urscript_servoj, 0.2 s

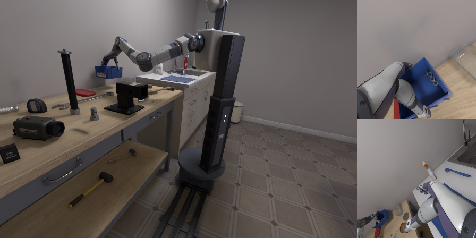R joints 58 42 -21 121 -102 75 -84, 509 -92 1326, -1 94 -34, 98 -6 -21, 96, tips 15 -12 123, 21 106 124, 4 106 125, -13 107 122, -28 104 102. L joints 15 63 9 85 39 -79 24, 507 662 1039, -5 7 -100, -80 -61 -1, 96, tips 17 19 120, 21 -113 119, 4 -111 123, -13 -111 120, -28 -104 102. Torso joints 772. Base. Camera -944 962 1229, 76 -52 -39, -54 -84 8
servoj([1.0140, 0.7302, -0.3611, 2.1039, -1.7821, 1.3112, -1.4611]) # right
rq_move(0) # right
set_thumb([0.015, -0.012, 0.123]) # right
set_index([0.021, 0.106, 0.124]) # right
set_middle([0.004, 0.106, 0.125]) # right
set_ring([-0.013, 0.107, 0.122]) # right
set_little([-0.028, 0.104, 0.102]) # right
servoj([0.2581, 1.0978, 0.1653, 1.4834, 0.6796, -1.3779, 0.4258]) # left
rq_move(0) # left
set_thumb([0.017, 0.019, 0.120]) # left
set_index([0.021, -0.113, 0.119]) # left
set_middle([0.004, -0.111, 0.123]) # left
set_ring([-0.013, -0.111, 0.120]) # left
set_little([-0.028, -0.104, 0.102]) # left
set_torso([0.772])
set_base([0.000, 0.000, 0.0000])

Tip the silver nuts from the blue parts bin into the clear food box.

servoj([1.0128, 0.7313, -0.3600, 2.1047, -1.7811, 1.3109, -1.4615]) # right
servoj([0.2690, 1.1038, 0.1630, 1.4857, 0.6835, -1.3884, 0.4241]) # left
set_thumb([0.009, -0.003, 0.124]) # left
set_index([0.020, -0.092, 0.125]) # left
set_middle([0.006, -0.094, 0.125]) # left
set_ring([-0.012, -0.100, 0.123]) # left
set_base([0.000, 0.000, -0.0001])
